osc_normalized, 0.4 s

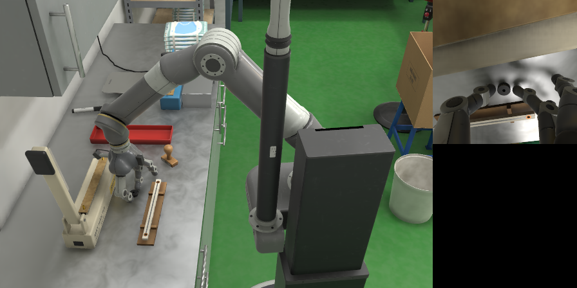R 220 535 924, -4 -8 -100, 92 -39 0, 33, tips 0 -31 176, 30 99 174, 0 26 178, -30 99 174. Base. Camera -863 333 1980, 77 -5 -63, -8 -100 -2

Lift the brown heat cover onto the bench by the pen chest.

[0.000, 0.002, 0.040, 0.000, 0.000, 0.000, 0.48, 0.000, 0.007, 0.000, 0.000, 0.078, -0.057, 0.000, 0.000, 0.000, 0.000, 0.081, -0.058, 0.000, 0.000, 0.000]
